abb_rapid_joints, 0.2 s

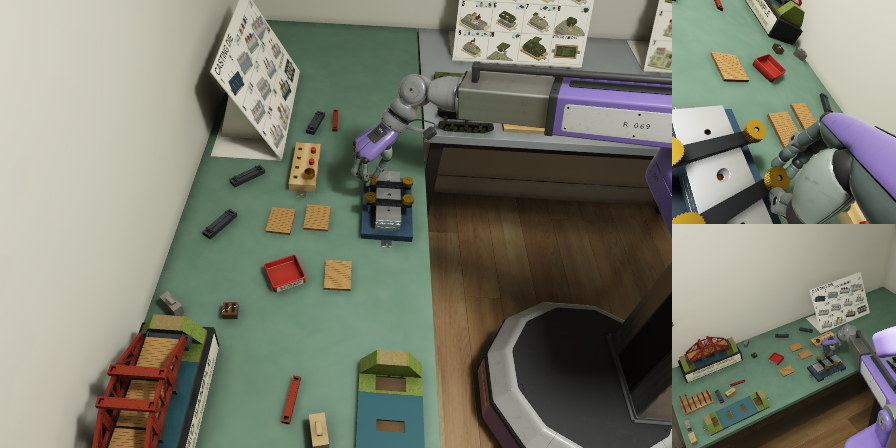R joints 20 79 161 34 -60 -66, 724 -143 77, -1 0 -100, 84 55 0, 15, tips 12 33 120, 24 64 122, 6 62 121, -8 30 73, -17 30 64. Torso joints 702. Base. Camera 758 807 975, 3 -66 -75, -100 -7 2
MoveAbsJ [20.2,78.9,160.7,34.1,-59.9,-66.0], vmax, fine, tool0;
g_MoveTo 15.0;
Set_thumb [11.6,32.8,120.2];
Set_index [24.1,63.8,122.0];
Set_middle [6.1,62.0,120.8];
Set_ring [-8.1,29.8,72.6];
Set_little [-16.6,30.4,63.7];
Set_torso [701.5];
Set_base [0.0,0.0,0.0];

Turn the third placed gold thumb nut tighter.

MoveAbsJ [17.1,78.2,126.4,21.8,-46.2,-37.2], vmax, fine, tool0;
g_MoveTo 0.0;
Set_thumb [20.3,64.5,105.3];
Set_index [20.6,46.1,117.1];
Set_middle [5.3,48.7,115.6];
Set_ring [-8.2,28.8,68.6];
Set_little [-15.6,29.4,59.7];
Set_base [0.2,-0.1,0.0];
